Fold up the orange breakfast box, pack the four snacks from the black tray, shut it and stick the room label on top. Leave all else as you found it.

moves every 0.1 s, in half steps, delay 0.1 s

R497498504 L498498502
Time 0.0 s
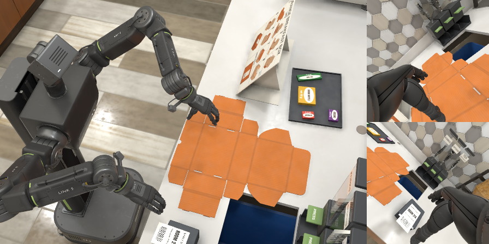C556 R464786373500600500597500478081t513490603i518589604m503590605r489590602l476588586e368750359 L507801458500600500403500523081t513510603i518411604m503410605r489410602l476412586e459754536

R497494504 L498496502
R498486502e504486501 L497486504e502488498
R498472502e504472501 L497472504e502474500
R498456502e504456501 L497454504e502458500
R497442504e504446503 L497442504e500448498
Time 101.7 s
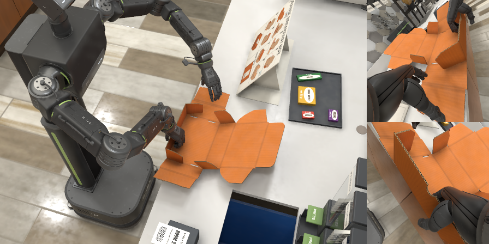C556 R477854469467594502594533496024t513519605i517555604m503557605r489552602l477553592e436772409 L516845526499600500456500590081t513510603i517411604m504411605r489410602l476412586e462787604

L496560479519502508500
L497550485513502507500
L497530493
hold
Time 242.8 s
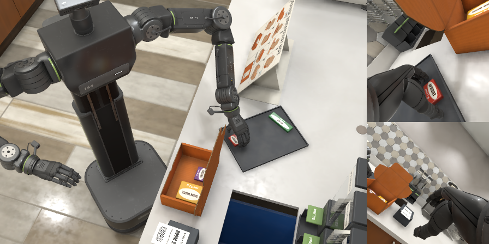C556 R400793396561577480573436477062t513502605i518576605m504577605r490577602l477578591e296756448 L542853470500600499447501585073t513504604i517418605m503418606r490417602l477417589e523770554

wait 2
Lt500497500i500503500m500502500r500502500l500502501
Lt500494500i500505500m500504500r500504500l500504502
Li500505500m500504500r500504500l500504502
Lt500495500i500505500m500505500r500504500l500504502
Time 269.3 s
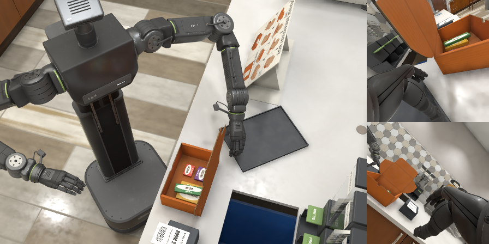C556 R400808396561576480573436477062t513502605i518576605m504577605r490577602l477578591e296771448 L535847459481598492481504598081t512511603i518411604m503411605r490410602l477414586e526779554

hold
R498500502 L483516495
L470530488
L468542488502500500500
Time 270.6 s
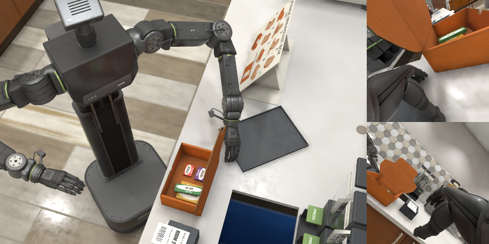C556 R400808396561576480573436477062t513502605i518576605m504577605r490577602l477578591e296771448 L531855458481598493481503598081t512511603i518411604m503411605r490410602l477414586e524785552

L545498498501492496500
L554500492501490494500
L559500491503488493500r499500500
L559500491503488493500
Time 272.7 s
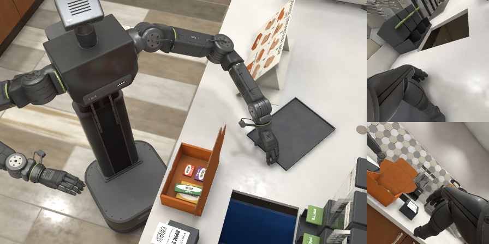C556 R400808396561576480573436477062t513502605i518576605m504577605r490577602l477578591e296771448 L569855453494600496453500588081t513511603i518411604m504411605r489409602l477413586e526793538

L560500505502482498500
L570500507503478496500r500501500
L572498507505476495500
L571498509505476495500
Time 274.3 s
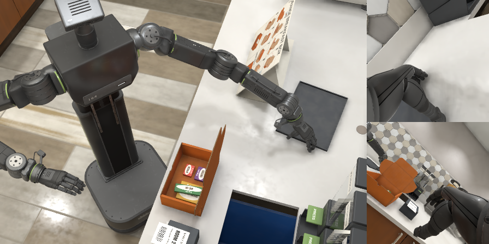C556 R400808396561577480573436477062t513502605i518576605m504577605r490577602l477578591e296771448 L607855465499600500420500560081t513511603i518411604m504410605r489409602l477413586e528792517

L500498502
hold
L498498502502498498500
L488496498507498495500r500501501
L476496498514496492500
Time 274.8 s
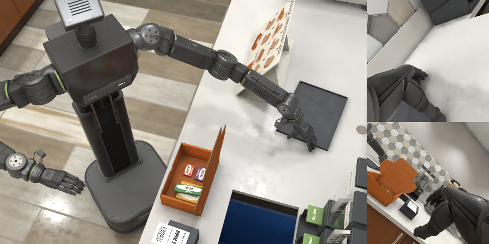C556 R400808396561576480573436477062t513502605i518576605m504577605r490577602l477578591e296771448 L607855465500600500419500559081t513511603i518411604m504410605r489409602l477413586e528792517

L469496504523494484500
L466500516530492479500
L467500524537492474500
L469500525537492474500
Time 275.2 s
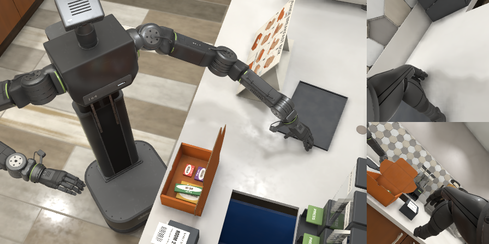C556 R400808396561576480573436477062t513502605i518576605m504577605r490577602l477578591e296771448 L604855466507599512418499557081t513511603i518411604m504410605r489410603l477413586e528793523

L481500525528494481500e501496516
L495500526
L516498532505492497500
L528498534502486500500
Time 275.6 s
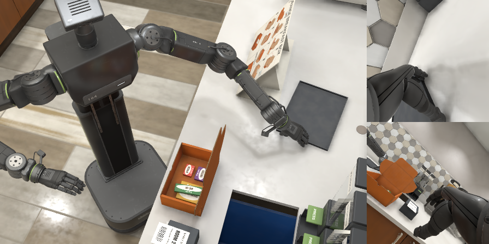C556 R400808396561576480573436477062t513502605i518576605m504577605r490577602l477578591e296771448 L601855471518594529415500553081t513511603i518411604m504410605r489410603l477413586e528792527

L537500540500482500500
L539500540500480500500m499500500
L541498542500480500500
L539498544500482500500m498500500
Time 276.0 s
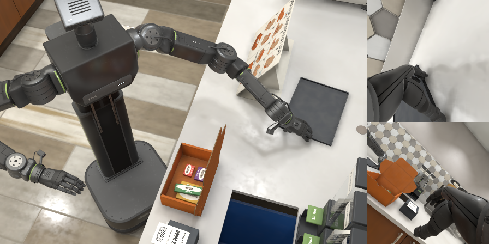C556 R400808396561576480573436477062t513502605i518576605m504577605r490577602l477578591e296771448 L607855477515594530411500545081t513511603i518411604m504410605r489410603l477413586e528792524

L536498546500482498500
L534498545500482498500
L534498547500482498500
L532498545500484500500
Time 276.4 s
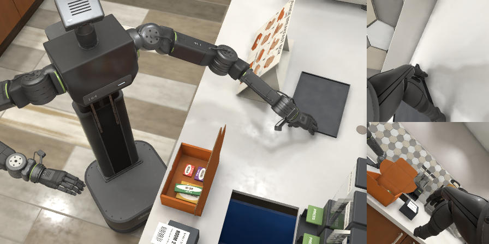C556 R400808396561576480573436477062t513502605i518576605m504577605r490577602l477578591e296771448 L613855484512594532407500536081t513511603i518411604m503410605r489410603l477413586e528791521

L522498533
L511498518500494500500
hold
hold
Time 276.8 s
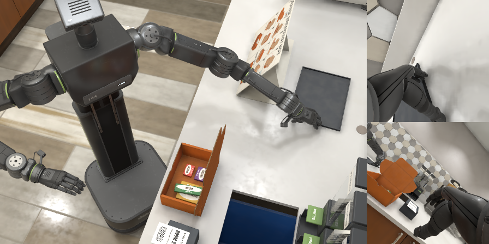C556 R400808396561577480573436477062t513502605i518576605m504577605r490577602l477578591e296771448 L617855489510594532405499530081t513511603i518411604m503410605r489410603l477413586e529791518

hold
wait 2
L483490491
L465478481
L437458476
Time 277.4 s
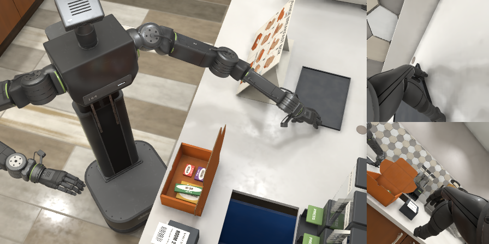C556 R400808396561577480573436477062t513502605i518576605m504577605r490577602l477578591e296771448 L616854488510594533404500530081t513511603i518411604m503410605r489410603l477413586e529791519

L417440476m501500500
L398432479494506499500
L388434479488514498500e500448606
L386446477480524496500e500436600
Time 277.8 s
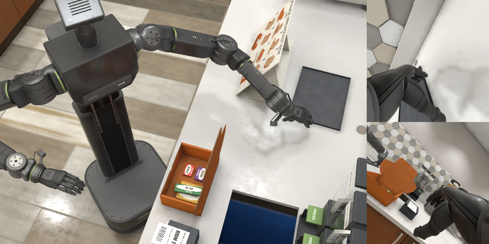C556 R400808396561576480573436477062t513502605i518576605m504577605r490577602l477578591e296771448 L601844484513595530405502532081t513511603i518411604m503410605r489410603l477413586e529786538

L391458475476530498500
L393470474472534497500
L397472474470536496500
L397474474470536496500
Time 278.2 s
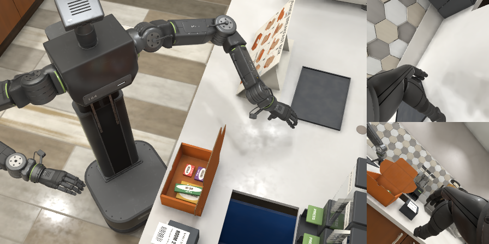C556 R400808396561576480573436477062t513502605i518576605m504577605r490577602l477578591e296771448 L584838479521597513413512548081t513511603i518411604m503410605r489410603l477413586e528775551

L397474474470536496500
L397474474468538496500
L399474475468538498500
L399474475468538498500
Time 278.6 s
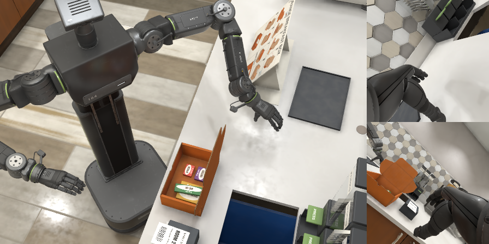C556 R400808396561576480573436477062t513502605i518576605m504577605r490577602l477578591e296771448 L568833474525597492425524561081t513511603i518411604m503410605r489410603l477413586e527762558

L405476476472536499500
L430484483480526498500
L459492490
hold
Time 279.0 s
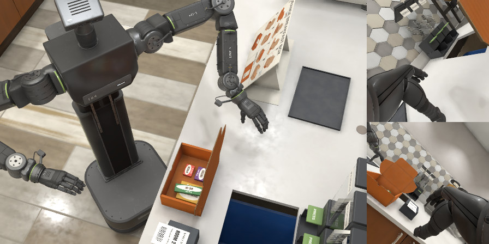C556 R400808396561576480573436477062t513502605i518576605m504577605r490577602l477578591e296771448 L556830470524594476436534569081t513511603i518411604m503410605r489410603l477413586e526756560

L494498501498502502500
hold
L500498502
hold
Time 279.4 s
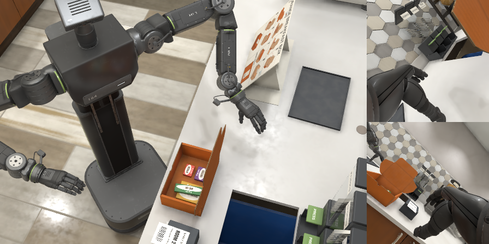C556 R400808396561576480573436477062t513502605i518576605m504577605r490577602l477578591e296771448 L555830470523594475436534569081t513511603i518411604m503410605r489410603l477413586e526756560

R498494502 L500494500
R500482502e500482500 L498482500e500484500
R500464502e500464500 L498464502e500466500
R500446502e500448500 L498446502e500448500
R498436502e500440500 L500436502e500440500
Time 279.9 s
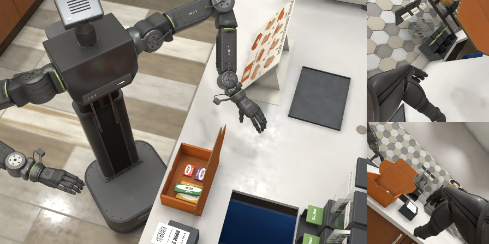C556 R400804396561576480573436477062t513502605i518576605m504577605r490577602l477578591e296767448 L555827470523594475436534569081t513511603i518411604m503410605r489410603l477413586e526751560

R498434502e500438500 L500434502e500438500
R498442502e500442500 L500442502e500444500
R500460502e500458500 L498460502e500460498
hold
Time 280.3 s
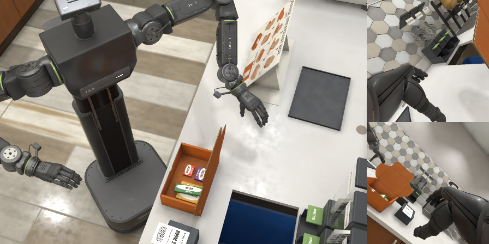C556 R400794396561577480573436477062t513502605i518576605m504577605r490577602l477578591e296757448 L555817470523594475436534569081t513511603i518411604m503410605r489410603l477413586e526741560

hold
hold
hold
B500499502
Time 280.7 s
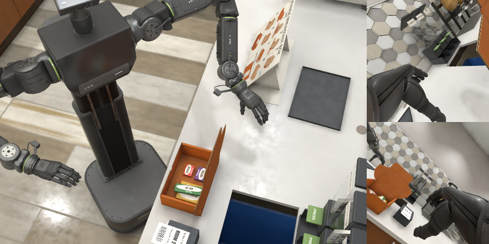C556 R400793396561576480573436477062t513502605i518576605m504577605r490577602l477578591e296756448 L555815470523594475436534569081t513511603i518411604m503410605r489410603l477413586e526741560

R498498502 B499493510
B497485523
B496477536
B495469547
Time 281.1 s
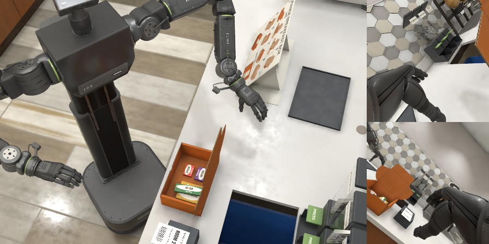C556 R403792394562577484575436482062t513502605i518576605m504577605r490577602l477578591e295756439 L553816477524594476432534565081t513511603i518411604m503410605r489410603l477413586e517740565

B495462557
B494457565
B494453571
B494451576
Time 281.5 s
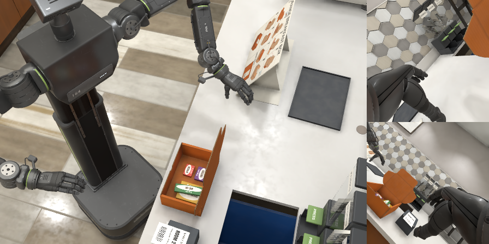C556 R407792387564576496576436496062t513502605i518576605m504577605r490577602l477578591e294756412 L539815497528594481421534551081t513511603i518411604m503410605r489410603l477413586e488741576

B494449578
B493449577
B494451575
B494455570
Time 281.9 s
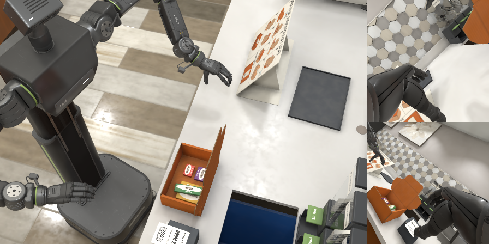C556 R415792380564576511575435514062t513502605i518576605m504577605r490577602l477578591e300756378 L519815517532594488411534532081t513511603i518411604m503410605r489410603l477413586e451741583

B494459563
B495465554
B496472543
B497479531
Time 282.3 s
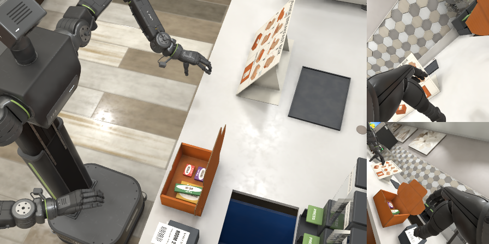C556 R422793376561576521572435526062t513502605i518576605m504577605r490577602l477578591e308756356 L501815528534594494407534517081t513511603i518411604m503410605r489410603l477413586e424740583

L503502505 B498487519
hold
hold
hold
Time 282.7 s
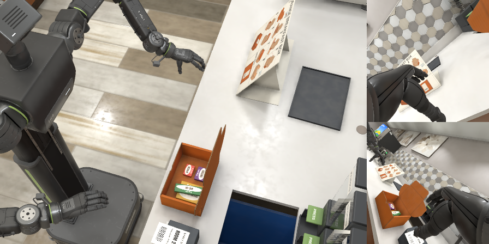C556 R424793375560576523571436528062t513502605i518576605m504577605r490577602l477578591e311756351 L498815530534594495407534513081t513511603i518411604m503410605r489410603l477413586e419741582

hold
hold
hold
hold
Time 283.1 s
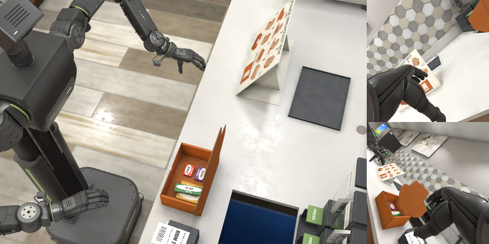C556 R424793376560577523571436528062t513502605i518576605m504577605r490577602l477578591e311756351 L499815531533594495407534513081t513511603i518411604m503410605r489410603l477413586e419741582

L499502494
L499510482500504498500
L499522461500508498500
L497530438501512496500
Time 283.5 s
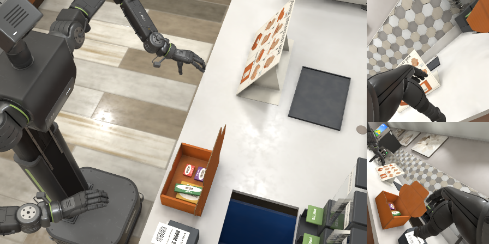C556 R424793376560576523571436528062t513502605i518576605m504577605r490577602l477578591e311756351 L499817528534594495407534515081t513511603i518411604m503410605r489410603l477413586e420744582

L498538416501514494500
L493544395499516494500
L490546378500516492500e513638462
L485546363500516492500e508654447
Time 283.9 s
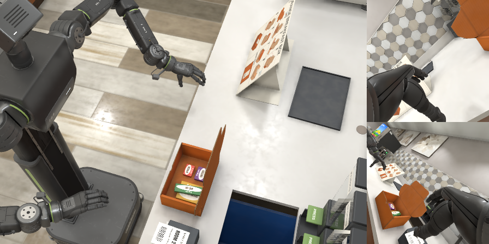C556 R424793376560577523571436528062t513502605i518576605m504577605r490577602l477578591e311756351 L498824512536593492410537523081t513511603i518411604m503410605r489410603l477413586e422761578

L481540352500514492500e499666429
L474532347501512494500e491666409
L468524343501510496500e480664388
L464516347500508498500e469654372
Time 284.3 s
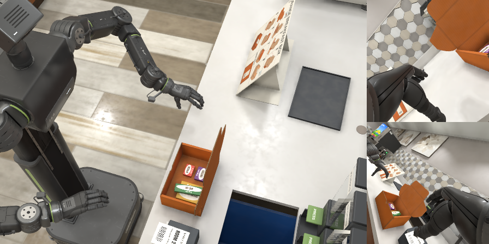C556 R424793376560577523571436528062t513502605i518576605m504577605r490577602l477578591e311756351 L495830487539592490413540530081t513511603i518411604m503410605r489410603l477413586e422788565

L461508352500506500500e460640358
L459500362501504504500e451622350
L457492372501504506500e446602345
L455486384502504511500e443582347
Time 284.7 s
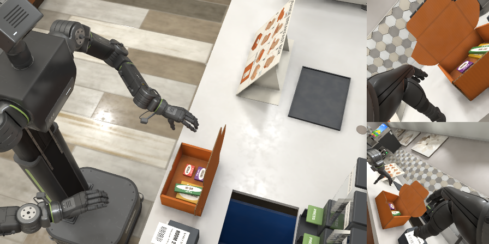C556 R424793375560577523571436528062t513502605i518576605m504577605r490577602l477578591e311756351 L488831463537592489414538533081t513511603i518411604m503410605r489410603l477413586e415810541

L456484398502504513500e444562355
L459484413502504513500e448542368
L465484428500504512500e452528385
L468484443500504510500e459516405
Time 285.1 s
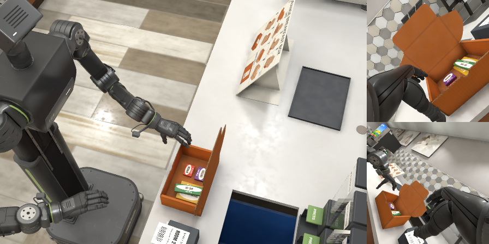C556 R424793375560576523571436528062t513502605i518576605m504577605r490577602l477578591e311756351 L482829449531595490412532535081t513511603i518411604m503410605r489410603l477413586e408818523

L475486461500504510500e469510427
L482490476e479504451
L490494488
hold
